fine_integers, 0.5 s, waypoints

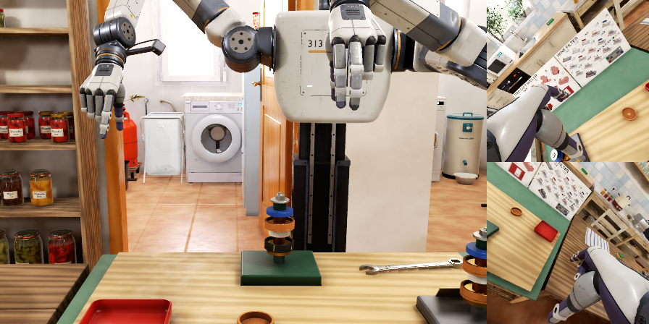R 344 -484 281, 0 0 -100, 100 0 0, 72, tips 15 -12 123, 16 105 124, 6 44 74, -10 40 67, -22 39 60. L 623 -50 370, 0 0 -100, -100 0 0, 96, tips 15 12 123, 24 -105 124, 6 -106 125, -10 -40 66, -22 -39 60. Base. Camera 1378 -158 423, -98 -5 -20, -5 100 0
34412,-48411,28084,-22211,-22215,-5,7181,1510,-1229,12299,1560,10546,12383,590,4358,7433,-1019,4035,6665,-2156,3910,5981,62283,-4984,37042,22221,-22206,-1,9600,1507,1229,12299,2392,-10537,12436,593,-10615,12531,-997,-3976,6604,-2165,-3915,5998,0,0,0

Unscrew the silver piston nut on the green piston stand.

50780,-38505,29940,-24086,-23994,-8316,7174,1492,-1201,12307,1574,10563,12423,590,4357,7422,-1022,4042,6640,-2078,3866,5948,62304,-4985,37035,22227,-22202,-2,9600,1502,1196,12309,2311,-10564,12424,599,-10617,12531,-1001,-3984,6591,-2097,-3915,6077,-3,-26,2
